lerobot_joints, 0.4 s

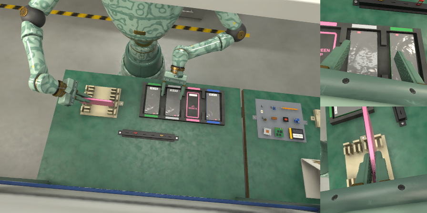R joints 58 41 -63 71 -98 85 -100, 511 -187 162, -6 68 -73, 100 3 -6, 8. L joints 18 50 -63 123 9 -76 -88, 400 202 89, 74 -5 -67, -11 -99 -5, 84. Torso joints 418. Base. Camera 862 115 1131, -35 3 -94, -12 99 8
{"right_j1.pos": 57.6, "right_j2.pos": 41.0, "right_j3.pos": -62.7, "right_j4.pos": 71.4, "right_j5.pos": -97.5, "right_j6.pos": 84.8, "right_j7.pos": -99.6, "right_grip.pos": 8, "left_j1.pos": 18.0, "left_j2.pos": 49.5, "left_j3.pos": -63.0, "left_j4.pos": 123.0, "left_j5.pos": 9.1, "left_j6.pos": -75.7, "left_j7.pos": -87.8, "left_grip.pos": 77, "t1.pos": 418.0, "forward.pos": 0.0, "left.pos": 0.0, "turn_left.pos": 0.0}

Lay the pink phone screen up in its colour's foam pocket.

{"right_j1.pos": 61.7, "right_j2.pos": 34.4, "right_j3.pos": -68.7, "right_j4.pos": 71.4, "right_j5.pos": -101.4, "right_j6.pos": 91.4, "right_j7.pos": -85.2, "right_grip.pos": 0, "left_j1.pos": 19.8, "left_j2.pos": 53.1, "left_j3.pos": -68.6, "left_j4.pos": 127.5, "left_j5.pos": -2.3, "left_j6.pos": -67.3, "left_j7.pos": -96.1, "left_grip.pos": 77, "t1.pos": 417.9, "forward.pos": 0.0, "left.pos": 0.1, "turn_left.pos": 0.0}
